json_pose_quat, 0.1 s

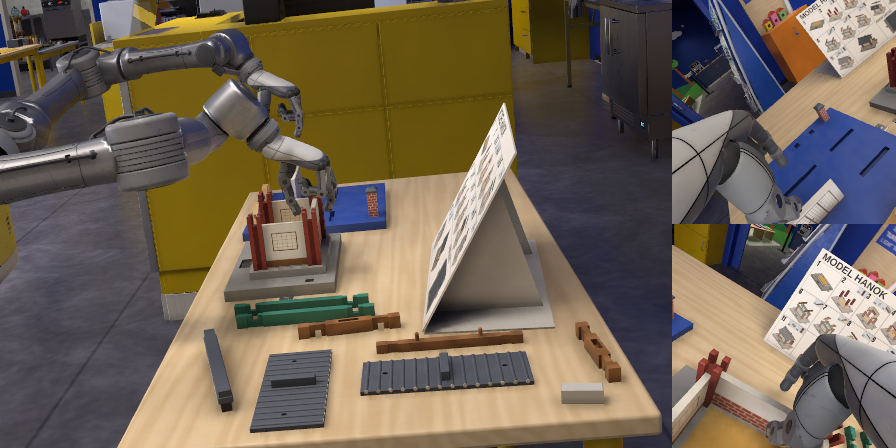R 683 60 104, 3 11 -99, 100 -10 1, 24, tips 14 22 134, 17 79 136, 7 47 79, -11 44 70. L 631 496 166, 5 -7 -100, -95 30 -6, 23, tips 14 -24 134, 16 -79 136, 7 -47 80, -11 -44 71. Base. Camera 724 -1599 536, 0 96 -27, 99 -3 -11
{"right": {"position": [0.683, 0.060, 0.104], "rotation": [0.031, -0.739, -0.671, -0.045], "gripper": 0.024, "thumb": [0.014, 0.022, 0.134], "index": [0.017, 0.079, 0.136], "middle": [0.007, 0.047, 0.079], "ring": [-0.011, 0.044, 0.070]}, "left": {"position": [0.631, 0.496, 0.166], "rotation": [0.002, 0.590, -0.806, 0.041], "gripper": 0.023, "thumb": [0.014, -0.024, 0.134], "index": [0.016, -0.079, 0.136], "middle": [0.007, -0.047, 0.080], "ring": [-0.011, -0.044, 0.071]}, "base": [0.000, 0.000, 0.000]}

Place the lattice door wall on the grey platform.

{"right": {"position": [0.675, 0.029, 0.135], "rotation": [0.026, -0.705, -0.707, -0.055], "middle": [0.007, 0.047, 0.080]}, "left": {"position": [0.637, 0.511, 0.140], "rotation": [0.000, 0.644, -0.765, 0.019], "gripper": 0.020, "thumb": [0.014, -0.028, 0.133], "index": [0.017, -0.071, 0.134]}}
